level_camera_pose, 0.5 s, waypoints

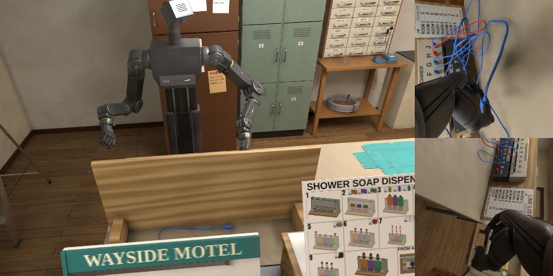R -547 867 1276, -44 68 -58, 80 0 -60, 16, tips 14 19 91, 14 60 91, 5 37 62, -8 34 55, -18 33 50. L 186 959 1248, 55 68 -49, 66 0 75, 5, tips 15 -26 90, 15 -49 92, 6 -38 52, -9 -36 47, -18 -35 43. Base. Camera 1019, -2 54 84, 100 4 0
R363717569456568442580500440016t500500500i500500500m500500500r500500500l500500500 L547740562555568451566500575005t500500500i500500500m500500500r500500500l500500500 B500500500

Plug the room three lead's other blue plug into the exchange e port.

Ri499501500m500500499 L539722553526568431593500536000t501485492i504515490
